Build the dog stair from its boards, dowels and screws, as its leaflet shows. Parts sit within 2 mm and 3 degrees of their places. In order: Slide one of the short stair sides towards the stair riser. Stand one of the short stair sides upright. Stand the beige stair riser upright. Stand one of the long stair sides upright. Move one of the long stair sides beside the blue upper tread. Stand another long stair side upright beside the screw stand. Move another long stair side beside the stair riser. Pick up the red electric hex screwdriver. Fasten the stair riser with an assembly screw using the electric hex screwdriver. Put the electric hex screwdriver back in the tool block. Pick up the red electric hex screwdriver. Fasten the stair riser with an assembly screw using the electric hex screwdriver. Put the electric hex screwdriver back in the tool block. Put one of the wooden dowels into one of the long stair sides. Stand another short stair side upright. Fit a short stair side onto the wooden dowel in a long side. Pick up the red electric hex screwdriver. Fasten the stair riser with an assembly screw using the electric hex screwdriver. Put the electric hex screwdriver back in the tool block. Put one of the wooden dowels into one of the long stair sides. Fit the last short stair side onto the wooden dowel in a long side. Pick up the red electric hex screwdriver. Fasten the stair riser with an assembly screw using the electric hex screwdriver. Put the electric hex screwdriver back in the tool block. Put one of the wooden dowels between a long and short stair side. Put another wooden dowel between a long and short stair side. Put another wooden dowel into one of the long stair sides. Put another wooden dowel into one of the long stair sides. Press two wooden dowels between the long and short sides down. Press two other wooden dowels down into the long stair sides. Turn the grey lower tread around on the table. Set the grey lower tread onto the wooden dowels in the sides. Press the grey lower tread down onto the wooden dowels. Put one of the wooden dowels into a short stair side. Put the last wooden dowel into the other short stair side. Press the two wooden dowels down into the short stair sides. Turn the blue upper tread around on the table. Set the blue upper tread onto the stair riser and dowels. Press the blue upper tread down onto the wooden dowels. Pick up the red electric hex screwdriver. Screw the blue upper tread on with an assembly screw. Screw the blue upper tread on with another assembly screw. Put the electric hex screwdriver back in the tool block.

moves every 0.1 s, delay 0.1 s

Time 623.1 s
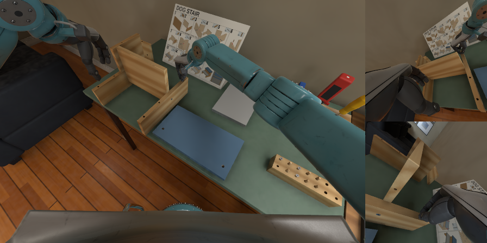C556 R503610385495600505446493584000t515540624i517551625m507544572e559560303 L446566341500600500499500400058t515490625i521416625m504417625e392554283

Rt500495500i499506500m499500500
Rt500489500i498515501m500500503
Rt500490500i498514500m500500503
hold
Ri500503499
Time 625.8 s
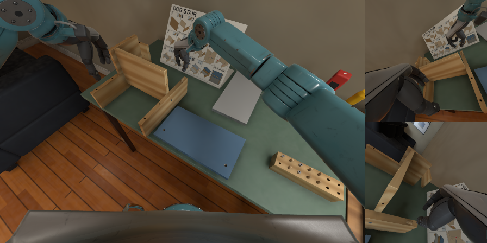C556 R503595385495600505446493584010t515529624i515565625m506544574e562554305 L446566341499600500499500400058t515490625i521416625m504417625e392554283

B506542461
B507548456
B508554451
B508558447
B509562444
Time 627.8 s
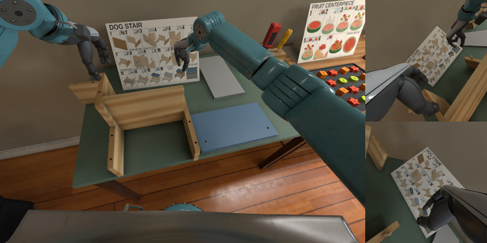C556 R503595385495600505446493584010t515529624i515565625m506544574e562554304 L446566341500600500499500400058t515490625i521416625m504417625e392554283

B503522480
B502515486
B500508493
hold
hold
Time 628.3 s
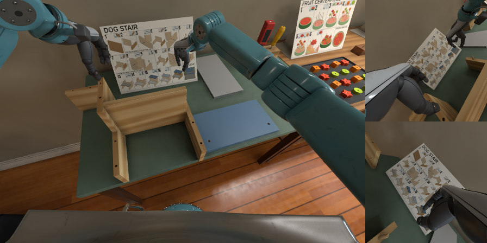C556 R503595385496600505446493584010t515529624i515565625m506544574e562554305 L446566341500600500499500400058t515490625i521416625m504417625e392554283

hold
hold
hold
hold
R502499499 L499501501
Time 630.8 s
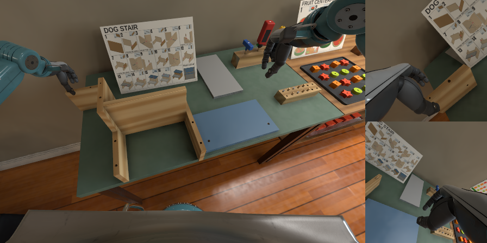C556 R566566340500600500500500600011t515529624i515565625m506544574e621551281 L390607367500600500530500405058t515490625i521416625m504417625e386563271

hold
hold
hold
hold
L499512500
L499526500500501500500
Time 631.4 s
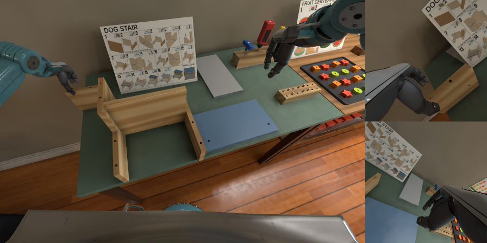C556 R567566340500600500501500600011t515529624i515565625m506544574e621551280 L390607367500600500531500405058t515490625i521416625m504417625e387563272

L500535499e503509498
L501537500
L500536500
L500534500
L500527500
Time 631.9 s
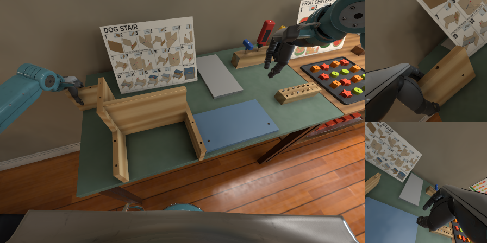C556 R566565340500600500501500600011t515529624i515565625m506544574e621551280 L389625367500600500530500405058t515490625i521416625m504417625e389568271

L500520500
L500513500
L500509500
L500508499
L500510499
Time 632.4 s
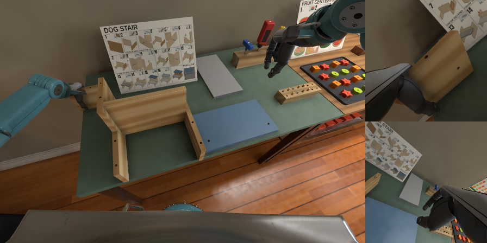C556 R566565340500600500501500600011t515529624i515565625m506544574e621551281 L389632367500600501530501404058t515490625i521416625m504417625e392572272

hold
L500510498t500500499
hold
L500510498499500500500
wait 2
Lt500499501i500505500m500505500
hold
Li500505500m500505500
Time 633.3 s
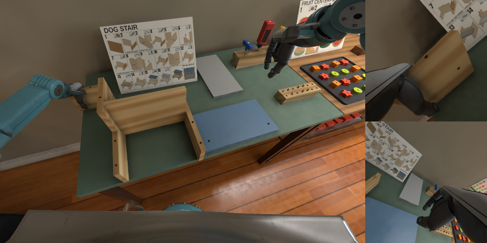C556 R566565340500600500501500600011t515529624i515565625m506544574e621551281 L389632368500600501530501405057t515490624i521417625m504418625e392572273

Li500505500m500505500
Li500505500m500505500
Lt500501500i500505500m500505500
Li500505500m500505500
Li500505500m500505500
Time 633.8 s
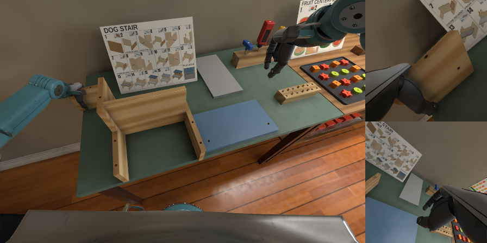C556 R566565340500600500501500600011t515529624i515565625m506544574e621551281 L389632368500600501530501405048t515490625i521426625m504427625e392572273

Li500505500m500505500
Lt500499500i500505500m500505500
Li500505500m500505500
Li500505500m500505500
Li500505500m500505500
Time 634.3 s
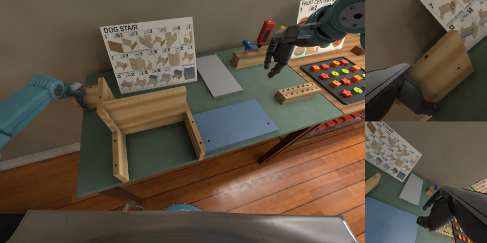C556 R566565340500600500501500600011t515529624i515565625m506544574e621551281 L389632368500600501530501405040t515490625i521434625m504435625e392572273

Li500505500m500505500
Li500505500m500505500
Li500505500m500506500
Li500505500m500506500
Li500505500m500506500
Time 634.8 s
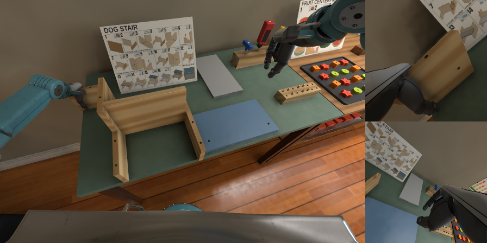C556 R566565340500600500501500600011t515529624i515565625m506544574e621551281 L389632368500600501530501405032t515489625i521442625m504443626e392572273

Li500505500m500506500
Li500506500
Lt500485499i499505498m500503498
Lt502466492i498516491m501508494
Lt504452483i498525484m501514491
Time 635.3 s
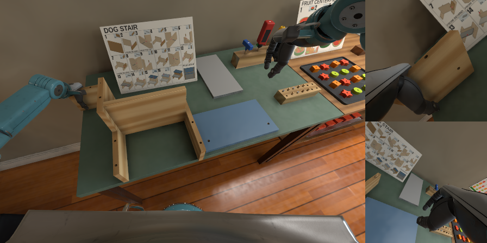C556 R566565340500600500501500600011t515529624i515565625m506544574e621551281 L389632368500600502530502404018t515482624i520449625m504449625e392572273

R499500501 Lt505459483i500527482m501516490
Lt505457481i501529482m501519489
Li498531482
Li498530482
hold
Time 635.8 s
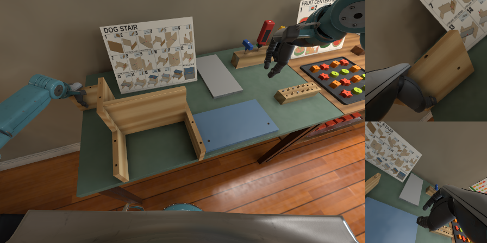C556 R566565340500600500501500600011t515529624i515565625m506544574e621551281 L389632368499600501530502404011t516477624i521451624m504450625e392572273

hold
L501501497
L501492497
L500481498
L500472500
L500472500
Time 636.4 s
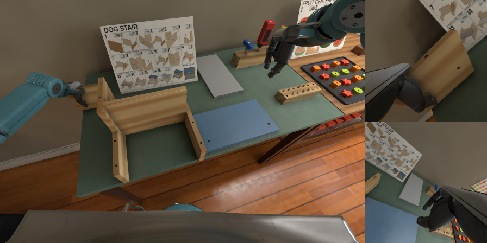C556 R566565340500600500501500600011t515529624i515565625m506544574e621551280 L390629367500600500530500405011t516477624i520451624m504451625e391570271

L500477500
L500486500
hold
hold
Lt503456480
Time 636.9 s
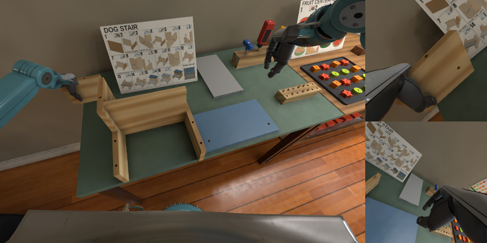C556 R566565340500600500501500600011t515529624i515565625m506544574e621551280 L390620367500600500530500405011t516477624i520451624m504451625e388567271

L500499500
hold
hold
L500499500
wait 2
L500485500
L500470500
R500500500 L500458500
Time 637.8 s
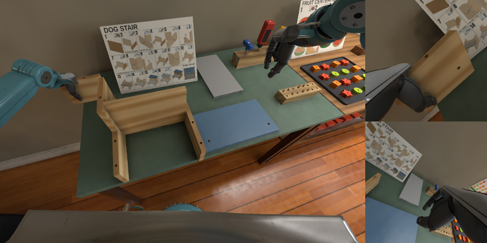C556 R566565340500600500501500600011t515529624i515565625m506544574e621551280 L390618367500600500530500405011t516477624i520451624m504451625e388567271

L501454499
L500451500e494480504
L500450500
L501450500
L501450500
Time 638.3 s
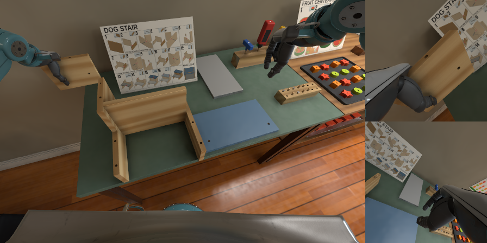C556 R566565340500600500501500600011t515529624i515565625m506544574e621551280 L390594367499600500530501405011t516477624i520451624m504451625e385558272

L506450500500502499500
L513453500500505499500t502456480i497528482
L525461500500509500500
L535470501500513500500
L542482501500516499500
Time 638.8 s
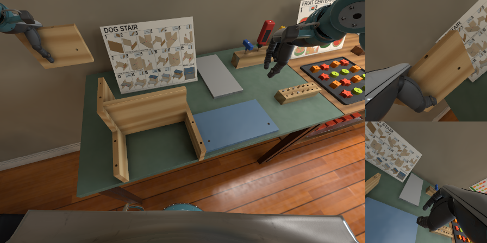C556 R566565340500600500501500600011t515529624i515565625m506544574e621551281 L395570367500600501523501403011t515477624i521451624m504451625e386550277

L545491501500517499500
L546498500500517500500
L547500500500517500500e510502510
L546500500500517499500e511501511
L546499501500517499500e513502512
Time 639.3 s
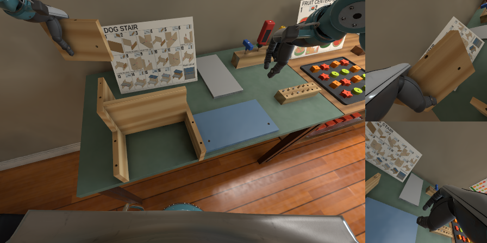C556 R566565340500600500501500600011t515529624i515565625m506544574e621551280 L418565367500600501494501400011t515477624i521451624m504451625e391550283

L546499501501517499500e515503514
L547500501501517499500e517502515
L546500500500517499500
L546499500500517499500
L546500500500517499500
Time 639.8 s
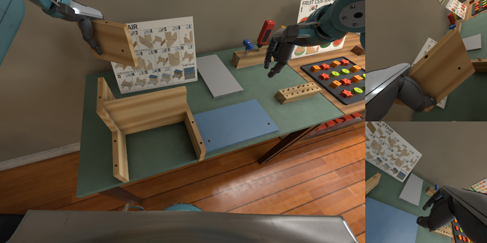C556 R566565340500600500501500600011t515529624i515565625m506544574e621551280 L442565368501600501463502407011t515477624i521451624m504451625e399551291

L546500501500517499500
L546499500500517500500
L546499500501517500500
L546500500501517499500
L546500501500517499500
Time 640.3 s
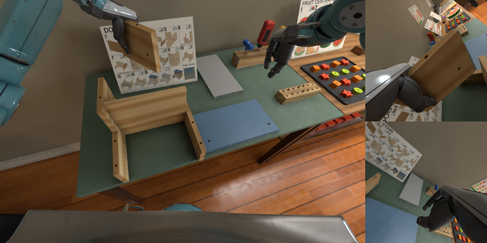C556 R566565340500600500501500600011t515529624i515565625m506544574e621551281 L466565368502600501437502423011t515477624i521451624m504451625e412551299

L546499501500517499500
L546499500500517499500
L546499500501517500500
L546500500501517500500
L546504500500516500500t502456480i497527483
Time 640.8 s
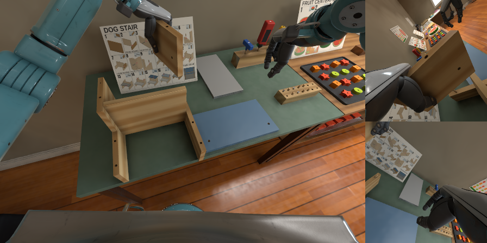C556 R566565340500600500501500600011t515529624i515565625m506544574e621551281 L491565368503600501416503446011t515477624i521451624m504451625e429548305

L544509500500516499500
L537521501501514499500
L527533500501510499500
L513544500500505500500
L503546500
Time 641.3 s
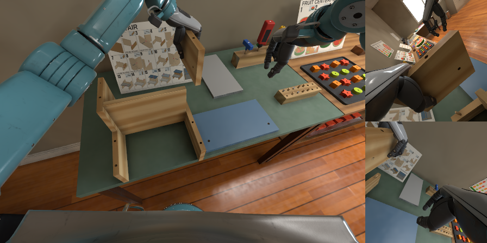C556 R566565340500600500501500600011t515529624i515565625m506544574e621551281 L512576369504600501405504470011t515477624i521451624m504451625e448549307

L496544499
L494538498e491520495
L494530498
L494522498
L497512499
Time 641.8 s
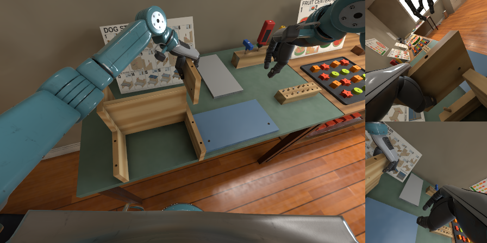C556 R566565340500600500501500600011t515529624i515565625m506544574e621551280 L510595368504600501405504470011t515477624i521451624m504451625e446558305

L499504500
hold
hold
hold
L496500499
L492502498499499500500
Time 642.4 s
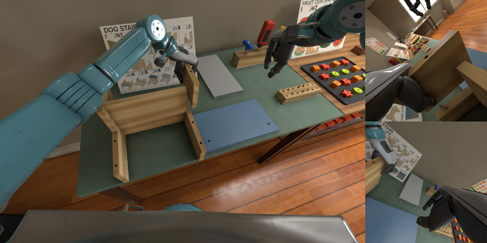C556 R566565340500600500501500600011t515529624i515565625m506544574e621551280 L509598368504600501405504470011t515477624i521451624m504451625e445560304

L490503497499498500500
L491502497500498500500
L494501499
hold
hold
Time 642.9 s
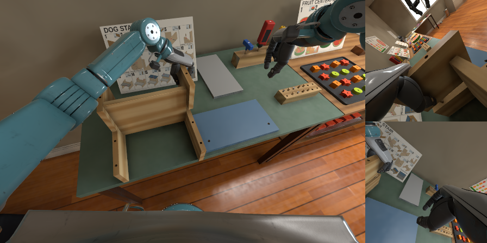C556 R566565340500600500501500600011t515529624i515565625m506544574e621551281 L505599367503600501405504468011t515477624i521451624m504451625e441562303

hold
hold
L500501499
L501502500
hold
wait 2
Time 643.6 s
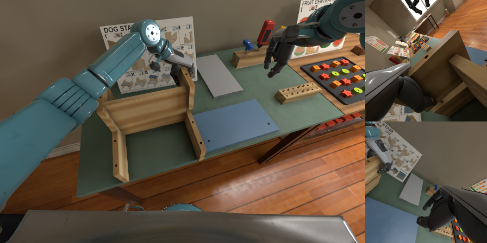C556 R566565340500600500501500600011t515529624i515565625m506544574e621551280 L506600367503600501405504468011t515477624i521451624m504451625e441562303

L500501499
L500504499
L500506500
L500506500
L500507500
L500508500t501456479i497526484m502518488
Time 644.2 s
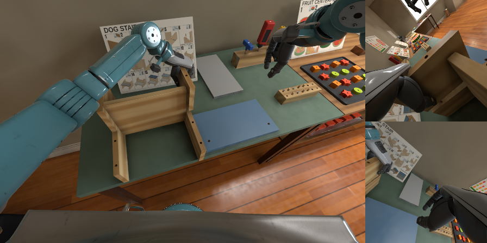C556 R566565340500600500501500600011t515529624i515565625m506544574e621551281 L506602367504600501405504468011t515477624i521451624m504451625e441563303

hold
hold
L499508500
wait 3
L499510500
L499513500
L499516500
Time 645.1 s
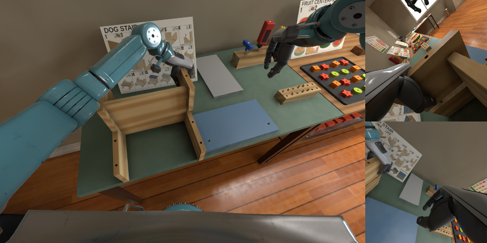C556 R566565340500600500501500600011t515529624i515565625m506544574e621551281 L506602367504600502405504468011t514477624i521452624m504451625e442563303

L499518500t506454479i497528482m502516490
L499520500
L499521500498500501500
hold
L498522500
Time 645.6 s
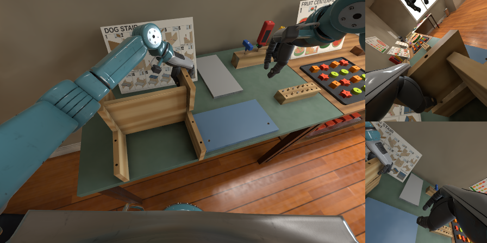C556 R566565340500600500501500600011t515529624i515565625m506544574e621551281 L506602368504600503405504468011t515478624i521452624m504452624e442564304

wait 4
L498523499
hold
L498522500
hold
hold
hold
L498523499498501500500
L498523499498502500500
L498523499497503500500
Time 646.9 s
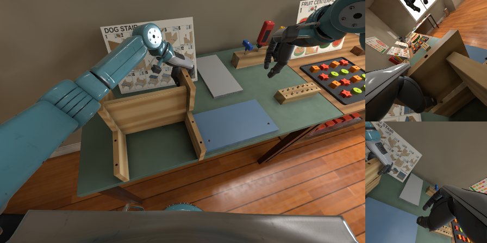C556 R566565340500600500501500600011t515529624i515565625m506544574e621551281 L506602368504600503405504469011t516478624i521452624m504452624e442563304

L498523500497504500500
hold
hold
hold
L500502503499500500500
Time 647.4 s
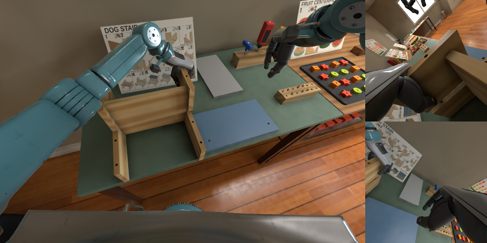C556 R566565340500600500501500600011t515529624i515565625m506544574e621551282 L506602368504600503404504473011t516478624i521452624m504452624e443563304

hold
hold
L500503499
hold
hold
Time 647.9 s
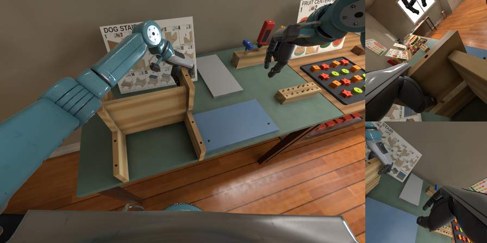C556 R566565340500600500501500600011t515529624i515565625m506544574e621551281 L506602368504600502404504473011t516478624i521452624m504452625e443562304

hold
L500500500
hold
L500500500500500500500
hold
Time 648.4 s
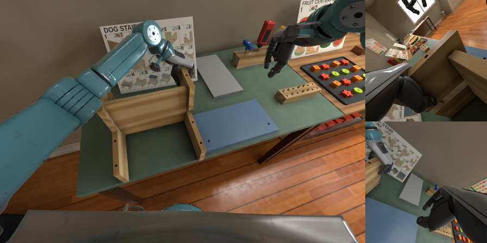C556 R566565340500600500501500600011t515529624i515565625m506544574e621551280 L506602368504600502404504473011t516478624i521452624m504452625e443562303

Lt503464488i498520489m501511494
Lt501489498i499506497m500503498
Lt500501500i500499500m499500500
L500501500t500501500i500499500m499499500
Lt500501499i500499499m500498499
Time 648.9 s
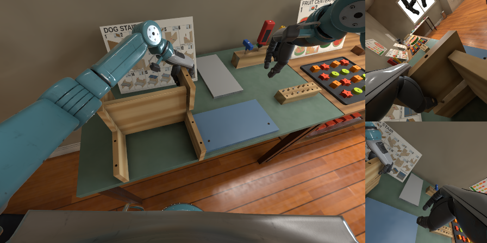C556 R566565340500600500501500600011t515529624i515565625m506544574e621551281 L506602368504600502404504473015t516480624i520450625m504450625e443562303

Lt500501499i500498499m500498499
Lt500503500i500491500m500492500
Lt499506500i501480500m500483500
Lt499511501i500478501m500483500
Lt499515500i500479501m500478500
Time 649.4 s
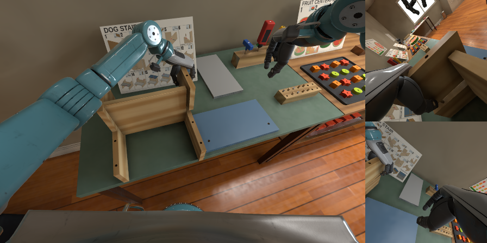C556 R566565340500600500501500600011t515529624i515565625m506544574e621551281 L506602368504600502404504473038t515487624i521432624m504435625e443562303

Lt500516500i500485501m500482501
Lt500512499
hold
hold
Lt500499501
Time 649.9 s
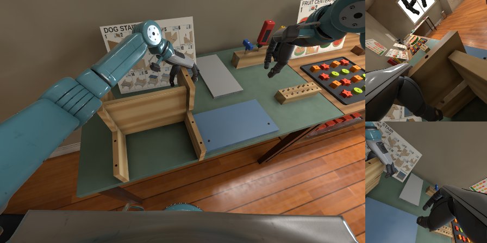C556 R566565340500600500501500600011t515529624i515565625m506544574e621551281 L506602368504600502404504473071t515503623i521417625m504417626e443562303

Lt500497501
Lt500496501
Lt500495501
Lt500496500
Lt500496500
Lt500497500
